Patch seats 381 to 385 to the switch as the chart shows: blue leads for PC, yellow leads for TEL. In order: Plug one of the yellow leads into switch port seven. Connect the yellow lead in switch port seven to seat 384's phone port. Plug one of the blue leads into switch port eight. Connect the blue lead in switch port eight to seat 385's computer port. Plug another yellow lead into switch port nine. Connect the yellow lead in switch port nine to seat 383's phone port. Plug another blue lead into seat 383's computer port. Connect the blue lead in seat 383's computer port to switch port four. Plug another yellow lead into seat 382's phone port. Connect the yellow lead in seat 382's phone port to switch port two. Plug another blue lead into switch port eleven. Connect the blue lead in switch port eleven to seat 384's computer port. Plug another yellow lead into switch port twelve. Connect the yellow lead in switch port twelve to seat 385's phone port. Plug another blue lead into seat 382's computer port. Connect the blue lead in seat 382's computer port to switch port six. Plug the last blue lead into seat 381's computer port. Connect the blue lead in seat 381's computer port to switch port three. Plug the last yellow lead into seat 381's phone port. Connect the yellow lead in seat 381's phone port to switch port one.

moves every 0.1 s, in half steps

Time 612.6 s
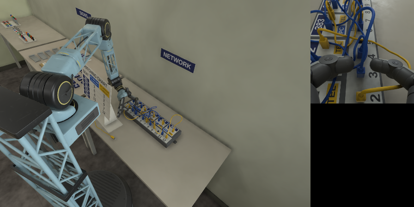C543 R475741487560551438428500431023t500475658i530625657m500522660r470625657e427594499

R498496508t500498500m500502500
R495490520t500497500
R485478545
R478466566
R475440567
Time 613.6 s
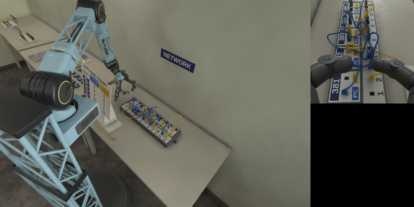C543 R469709502561554442428508431027t500474658i530625657m500524660r470625657e423569495

R508414470536508486500e482380455
R509434461546512485500e474386450
R512454447547520488500e487402451
R519474432543530493500
R530490418539540497500
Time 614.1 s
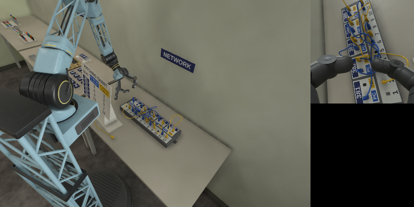C543 R473696489558568455420539455027t500474658i530625657m500524660r470625657e420542482

R535504409532546500500
R536512407526550503500
R535518409520552505500
R536522410519552504500
R535524412516554505500
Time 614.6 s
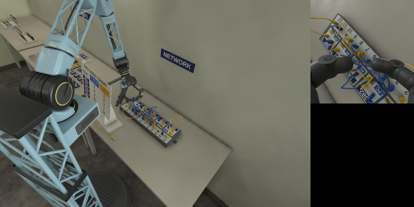C543 R481700464535579450410543505027t500474658i530625657m500524660r470625657e435534474

R531526416514554504500
R528532417514554504500
R519538421515554502500
R507544425515556502500
R495550432517554503500
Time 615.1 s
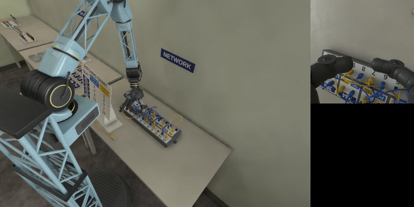C543 R485710443508586450424538553027t500474658i530625657m500524660r470625657e456537467

R488556437518552501500
R475562444518552501500
R464566451520554502500
R454566459520554502500
R448566465521552500500
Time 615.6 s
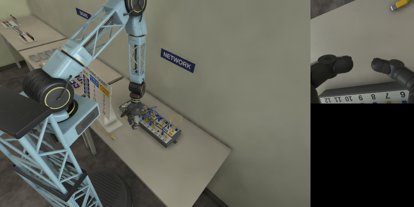C543 R476728431487593466459526588027t500474658i530625657m500524660r470625657e478546460

R435566476521552500500
R427562485522552501500
R424556495522554501500
R420550502521554503500
R421540509520552502500
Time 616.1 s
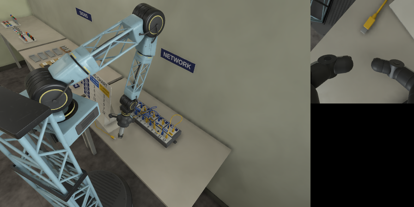C543 R456743429477597492506509599027t500474658i530625657m500524660r470625657e499562449

R426532512520552502500
R433524516518554501500
R439518518517554503500
R451514516513546501500
R467514513511536502500
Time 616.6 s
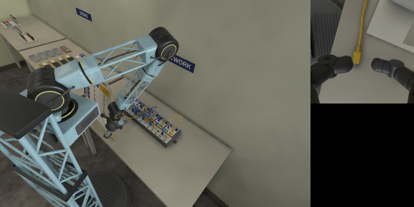C543 R441748434479596515549497587027t500474658i530625657m500524660r470625657e516582434

R481510509506520501500
R493504505504508500500
hold
hold
R501516494499500502500
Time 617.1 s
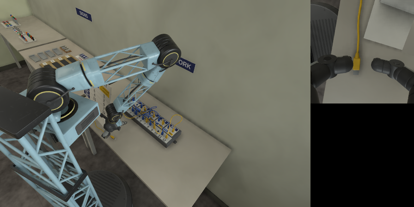C543 R439749435479596519555495583027t500474658i530625657m500524660r470625657e519588429

R503532488499502502500e513540482
R505546487499504502500e518552478
R503548490e514554485
R500538496500502500500
R500522500
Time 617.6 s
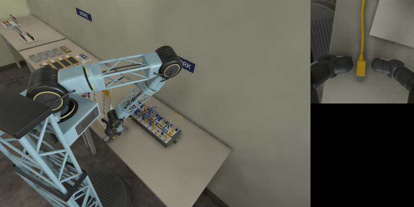C543 R440760432479596519557497582027t500474657i530625657m500524660r470625657e522599426

R501510498
hold
hold
hold
R502504501500500500500t500501501m500497500
R503502502t500503501m500495500
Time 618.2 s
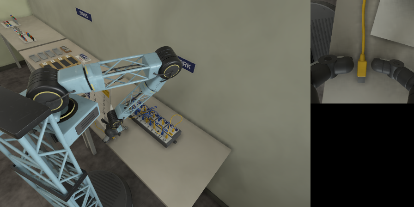C543 R440760432479596518557497582026t500475657i530625657m500524660r470625657e522600426

hold
R502502501t500503501m500495500
Rt500503501m500495500
Rm500495500
Rt500503500m500495500
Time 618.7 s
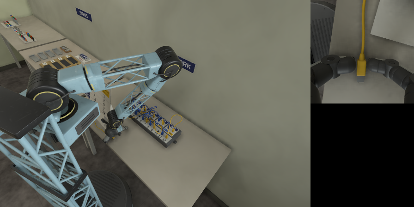C543 R440760432479596518557497582014t500479657i530625657m500516660r470625657e522600426

Rt500503500m500495500
Rt500499500m500500499r500499501
Ri500498501r500498502
R502500501t500499500i500498502m500499499r500497503
R504482500t500501500i500496503m500496498r500493506
R515462495500498500500t500503499i500492506m500494497r500493506
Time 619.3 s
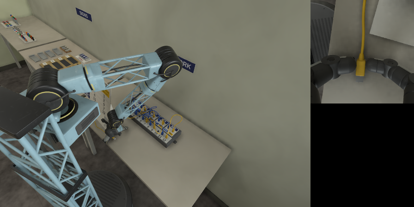C543 R440759432479596519557497582013t500479657i530623659m500515659r470622659e522599426

R543458481498492496500t500502499m500496498r500492506
R571468465497484494500t500502500i500492506m500497500r500492506
R588474456495482493500i500492505m500498500r500492506
R591474451495484493500i500493505r500493504
R587476446493486492500i500493504m500497498r500496502
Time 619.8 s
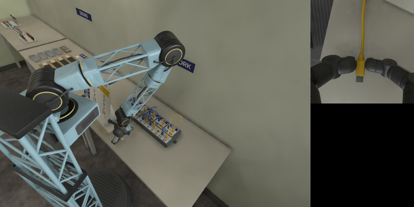C543 R458750423482597514547496588011t500479658i530610668m500514660r470610668e521579419

R582480443492490490500t500503499i500495504m500496498r500497502
R577484439491496488500i500493504r500494504
R574492432490504485500t500504498i500493504m500495498r500492505
R568504426489516480500t500503498i500494503m500496498r500494503e500496496
R562516422487524474500i500494503m500495498r500496502e504522509
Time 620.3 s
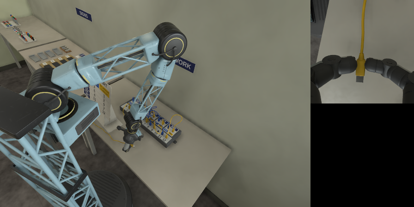C543 R479747406493600506547498588010t500480657i530601673m500514660r470602673e521569413

R554524420485530470500t500503498i500495503m500494497r500496502e505542524
R547530419483532469500i500495502r500495502e506558534
R539542430481530473500t500504499e504572544
R530554445482526480500i500498501r500496501
R517548471487516490500
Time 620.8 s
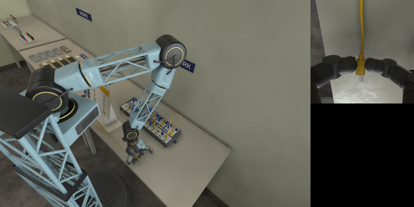C543 R491757387515598491567496574010t500480657i530596676m500514660r470596676e523584419

R506530490493506496500
R502522497
hold
hold
R502514501
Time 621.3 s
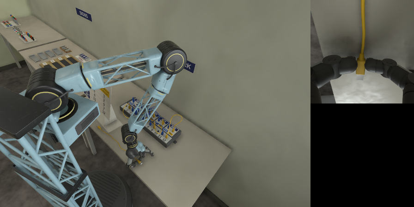C543 R492759385519598493568492573010t500480657i530604671m500514660r470594676e525588416

R502514501
R502514501486502501500t500502499i500492504m500495498r500502500
R503514499480504495500i500495503m500496498r500505498
R502514501472506488500t500501499i500499501m500497499r500508497
R500514500468506484500i500501500r500509495
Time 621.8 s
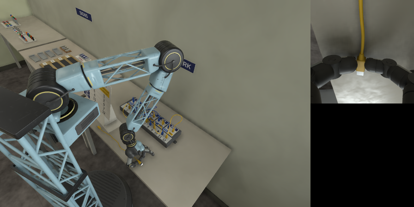C543 R492759385526596487569491572010t500480657i530608669m500513660r470599674e521592427

R500514500465506480500t500501500i500501500r500510495
R500514500465506480500i500500501m500498499r500509494
R501512498469506482500i500499501r500508495e408554634
R501510498473504487500i500498501m500498500r500506496e422542602
R499510497480502495500i500500499r500505497e448526569
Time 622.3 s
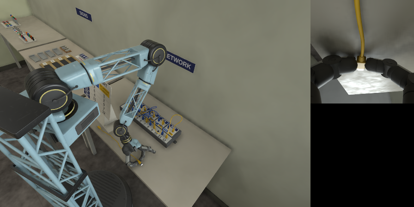C543 R493759385542585469570491571011t500480657i530619662m500514660r470612667e505604456

Rr500504497
hold
Rr500502498
Rt500502499i500501500m500495497r500502498
R501512498t500506497i500499501m500487493r500499501
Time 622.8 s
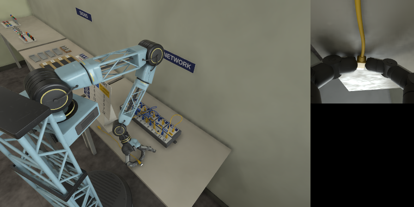C543 R492759385544584467570491571011t500480657i530621661m500514660r470616664e503605458

Rt500512494i500496503m500479487r500495504
Rt500515492i500492507m500475484r500492505
Ri500493506r500492505
Rr500492505
Ri500492507r500492505
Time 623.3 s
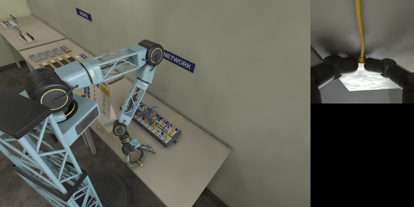C543 R493760385543584466570492571008t500482656i530623658m500513659r470608669e502605458

Ri500491507r500492505
Ri500490508m500475484r500491504
Ri500489509r500493503
Ri500487510r500495502
R500512496
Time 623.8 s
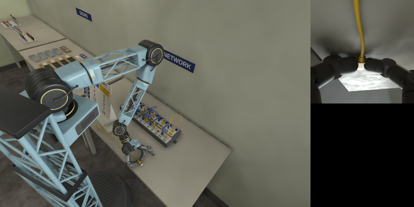C543 R493759385544584467570491571008t500482657i530621660m500513660r470596675e503605458

Ri500489508r500498501e467508541
Ri500491507e450512559
Re439514564
Ri500492506e438518563
Re434520561
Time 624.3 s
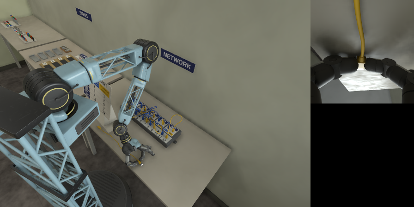C543 R493760385544584467570491570008t500482656i530622659m500513660r470595676e495607466

Re432520560
Ri500492506e435520555
Re435522552
R498510499e435524552
Re436522546
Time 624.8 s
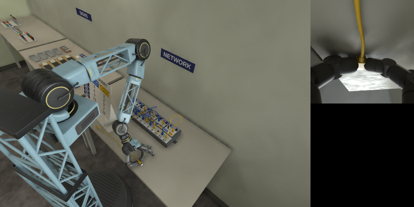C543 R493760385543584466570492570008t500482656i530623658m500513660r470595676e483610476

Re433526544
Re431528543
Re435524541
R498508499e437522537
R499482497492500502500e439498536
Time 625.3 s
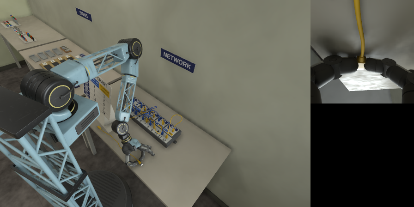C543 R493759385543584466571492570008t500482656i530623658m500513660r470595676e472614484

R501446498490502501500e446464529
R512408500486508492500t500515492i500492506
R523382500484516479500t500512494i500492505m500479487r500498501
R529372505483520474500t500509496i500492505m500483491r500497502
R531372511482522476500t500511495i500492505m500481489r500498501e367422541
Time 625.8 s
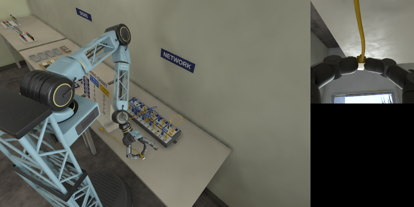C543 R497735385548575454576490564008t500482657i530610668m500513660r470593677e452597493

R532370521486524480500t500513493i500492505m500479486r500501500e371412527
R529366529490524485500t500514492i500492505m500476484r500501499e370404517
R523370539496522491500t500515491i500492504m500475483e366410507
R519380546500520496500t500515492i500491504r500501499
R519386551504516498500
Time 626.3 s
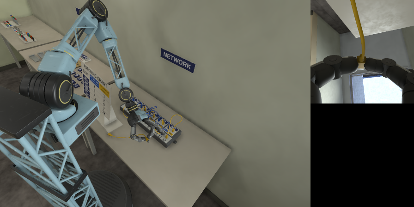C543 R504701392545567441586485548008t500482657i530598674m500513660r470593676e422572496

R519382559505510499500e361460493
R518376568507502500500e370452480
R519378578509490501500e385434467
R517384586509478501500e400420453
R518392592511466502500e407418446
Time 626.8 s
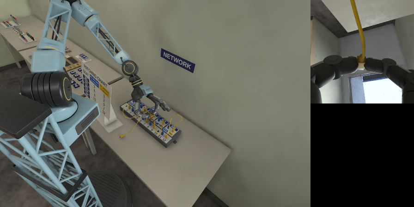C543 R509670411546573448585482550008t500482657i530594676m500513660r470594676e392552488

R516400595511458502500e415418436
R509414596512454500500e432410426
R504424593513454501500e454400415
R498438582513458501500e475398411
R493452572515462502500e493400408
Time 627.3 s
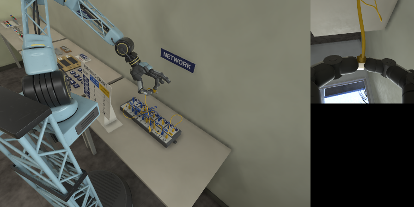C543 R511649436558578478561476576008t500482657i530594676m500513660r470594676e377528468

R491458567514466504500e508404403
R489460563514468504500e520406398
R487466562514470504500e531410395
R482472559516472505500e541414394
R482474559515472506500e551420393
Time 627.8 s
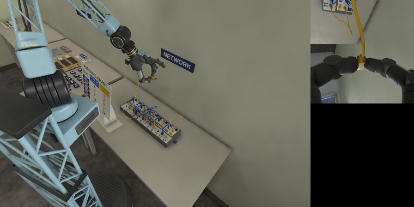C543 R507639454558582505539468586008t500482657i530594676m500513660r470594676e382505443

R482474559515470506500e561428392
R477474563516468509500e564436394
R470472571518466513500e551454412
R468472579520464514500e538470439
R462472593519462516500e531484467
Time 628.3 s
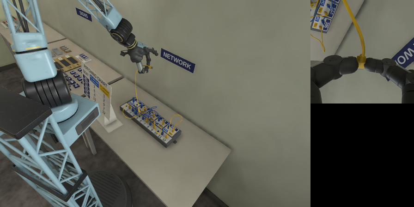C543 R500633472545583532516457589008t500482657i530594676m500513660r470594676e394492421

R451474612517456522500e525496496
R442482623511458529500e512514539
R435494627501464533500e498532575
R431506626493472535500e507536583
R428516623485482538500e528534574
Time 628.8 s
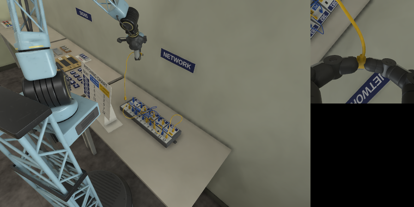C543 R484629504510588546498454589008t500482657i530594676m500513660r470594676e396496431

R429526614480492539500e544536572
R428536611473500542500e551544579
R425546609470508543500e554554587
R424554606473514542500e540566598
R424560599479520541500e524578602
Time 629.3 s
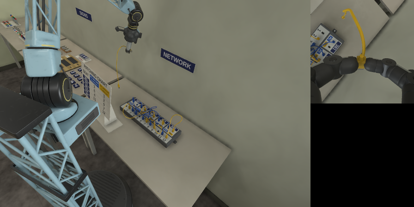C543 R464639533478594526512476596008t500482657i530594676m500513660r470594676e406509452

R420570597484524539500e515584597
R418578596489526535500e512582583
R420584590494530531500e507576571
R420592581498532524500e500568560
R422600575502536520500e490562552
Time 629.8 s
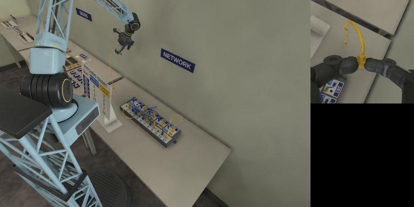C543 R443658557458587525539493592008t500482657i530594676m500513660r470594676e407528473

R438612559504538516500e494560545
R469628529505540515500e513560542
R516626488506536513500e539554537
R564606449507528511500e563544527
R594584423506518510500e582538518
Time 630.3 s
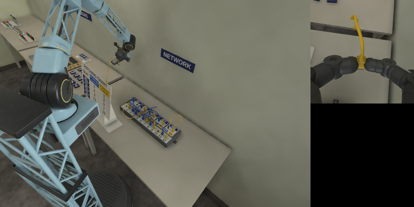C543 R440686562458580542565495576008t500482657i530594676m500513660r470594676e413542483

R603570407506512510500e592536512
R602562404506508510500e602540508
R598560400508504514500e611550504
R590562397509500519500e622564502
R577560399514498524500e633576494
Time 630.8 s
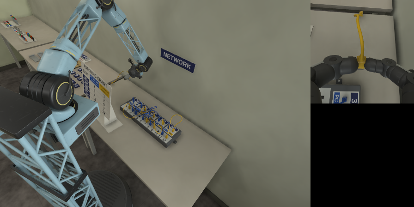C543 R465703537451572549570498572008t500482657i530594676m500513660r470594676e440555485

R567558400516496528500e638586486
R556562401519494532500e640604478
R548568403519494534500e638618470
R535586423515494530500e617630471
R523608449509496519500e585636478
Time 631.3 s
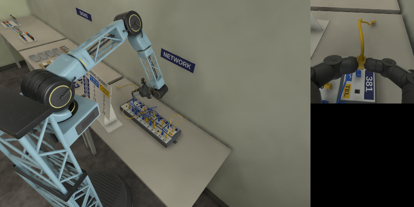C543 R479720513433548556566504575008t500482657i530594676m500513660r470594676e475582479

R509612473506498510500e556626484
R503598488e531602490
R502566497e511562497
R500530500e502530501
R499506502
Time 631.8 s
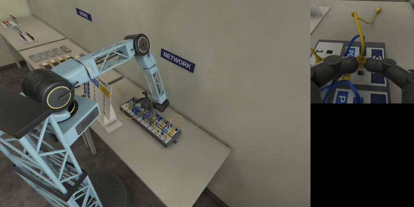C543 R480741509430543557565505576008t500482657i530594676m500513660r470594676e483604477

hold
hold
R497500501t500513493m500478486
R497500501500500500500t500512494i500499501m500480488r500499501
R502502501496500495500t500513493m500478486
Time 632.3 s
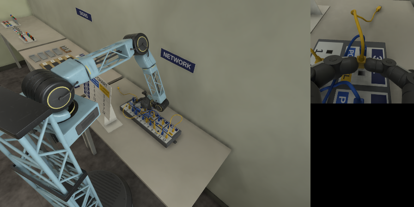C543 R480741509430545556565505576008t500482657i530594676m500513660r470594676e482604477

R505502499493500492500
R505502499492500490500t500510495i500497501m500483490r500497501
R503504499493500492500t500506497i500497501m500488494
R500506500i500499500r500499500
R497508501i500501500r500502499
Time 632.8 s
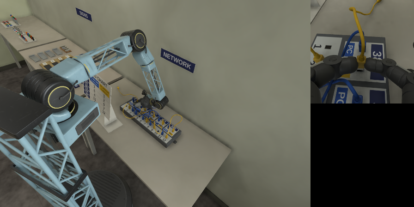C543 R481742509434552553565505576008t500481657i530591677m500513660r470591678e478601480

R499510502i500502499
R499510502
R499508502t500508496i500502499m500486492r500502500
R497510501t500510495m500483490
Rt500512495m500481489r500501500
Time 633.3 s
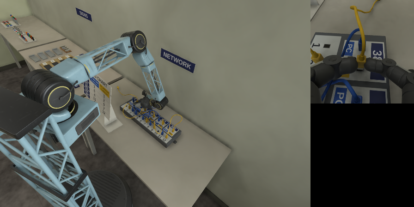C543 R480744509434552553565505576008t500481657i530594676m500513660r470595677e479602479

Rt500513494m500479487
Rt500515492m500477485
Rt500517490m500475483
R501502498500502500500
R501500498m500474483
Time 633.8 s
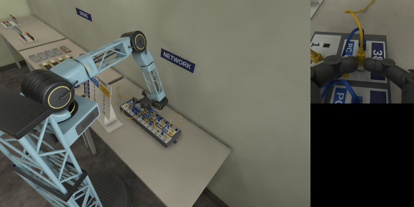C543 R480744509434553553565505576007t500482658i530594676m500512660r470595677e478602480

R501496498t500517490
R501490498
R500482500e494484503
R500480500t500514492i500498501m500479487r500498501
R500488500t500511494i500496502m500484491r500496501
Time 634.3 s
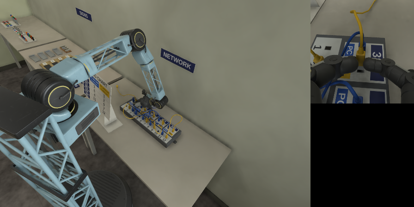C543 R480741509434553554566505575007t500482659i530594676m500511661r470594677e478599480

R500496500t500510495i500497501m500486492r500497501
Ri500499500r500499500
Ri500502499r500502499
R497500501
R498498499t500509495m500487493r500502499
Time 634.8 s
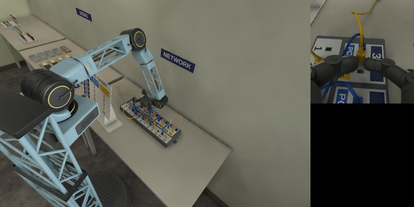C543 R480741509434553554566505575006t500482659i530593677m500512661r470593677e478599480

R500480500501500498500t500507495m500489494
R502454501504500498500t500506496i500501500m500491495
R502424504513500489500m500492496e487432499
R501402503524500482500t500505497i500501500r500501500e486408492
R499390502533500475500i500502499m500493496r500502499e486396485
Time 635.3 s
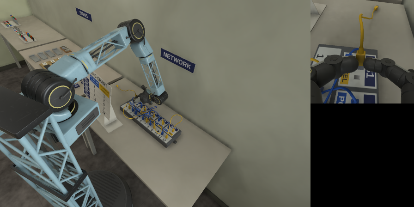C543 R481727510438552559566493575007t500482659i530594677m500512661r470594676e476585479

R499388497535500472500i500502499m500492496r500503499e488396477
R496390495533502468500r500501499e479396476
R493390496531502467500t500506496i500499500m500491495e470396476
R484400507528506461500i500499500r500499500e451396481
R477414524522510455500e428398488
